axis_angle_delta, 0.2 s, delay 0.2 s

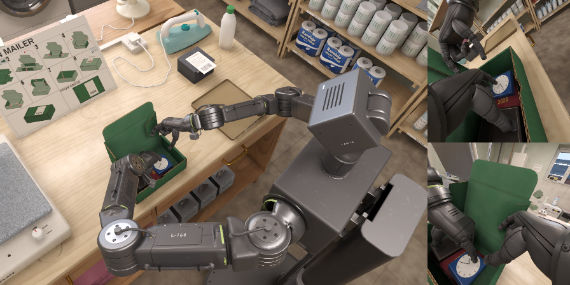R 549 62 968, 14 51 -85, 95 16 26, 40, tips 13 3 105, 14 76 105, 5 37 62, -8 33 56, -18 33 50. L 519 137 896, 2 -6 -100, -27 96 -6, 58, tips 13 9 103, 13 -86 104, 5 -37 62, -8 -34 55, -18 -33 50. Base. Camera 49 502 1945, 31 -47 -83, -76 -65 9

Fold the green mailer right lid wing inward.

right position: 0.1 0.0 -0.1; rotation: -0.65 0.05 0.75 0.1; gripper: 4.2; thumb: 0.0 -0.1 0.0; index: -0.3 0.3 -0.1; middle: 0.0 0.0 0.1; ring: 0.1 0.0 0.0; little: 0.1 0.0 0.0
left position: -0.1 0.1 -0.6; rotation: 0.44 0.88 -0.17 0.2; gripper: 4.2; thumb: -0.1 -0.3 0.1; index: 0.1 1.1 0.2; middle: 0.0 0.0 0.0; ring: 0.0 0.0 0.0; little: 0.0 0.0 0.0
base: 0.0 0.0 0.0
